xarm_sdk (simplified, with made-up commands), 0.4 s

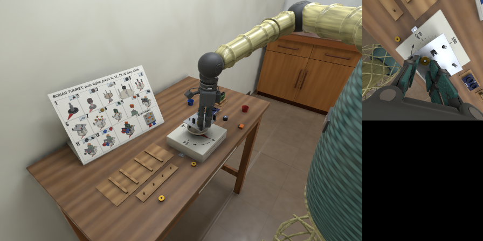R 562 -181 146, 2 2 -100, 54 -84 0, 27. Base. Camera 238 427 648, 47 -65 -59, -81 -58 0
arm.set_servo_cartesian([562.3, -181.5, 145.7, -179.7, -1.6, 32.7])
arm.set_gripper_position(206)
base.move(0.0, 0.0, 0.0)

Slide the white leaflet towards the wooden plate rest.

arm.set_servo_cartesian([562.9, -181.8, 159.8, -179.8, -1.6, 32.7])
arm.set_gripper_position(210)
